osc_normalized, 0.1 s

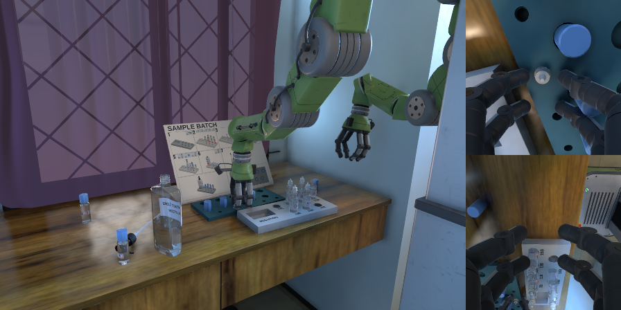R 419 -260 921, -2 20 -98, -100 -5 1, 30, tips 18 -23 146, 18 23 146, -18 23 147, -18 -23 147. L 509 140 779, 0 1 -100, 96 -28 0, 27, tips 18 21 147, 18 -22 147, -18 -21 147, -18 21 146. Base. Camera -347 646 1206, 85 -47 -25, -48 -88 1

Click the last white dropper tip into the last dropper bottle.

[0.000, 0.000, 0.000, 0.000, 0.000, 0.000, 0.53, 0.000, 0.000, 0.000, 0.000, 0.000, 0.000, 0.000, 0.000, 0.000, 0.000, 0.000, 0.000, 0.000, 0.000, 0.000, 0.001, 0.005, 0.001, 0.58, 0.000, -0.010, 0.000, 0.000, 0.010, 0.000, 0.000, 0.000, 0.000, 0.000, 0.000, 0.000, 0.000, 0.000, 0.000]
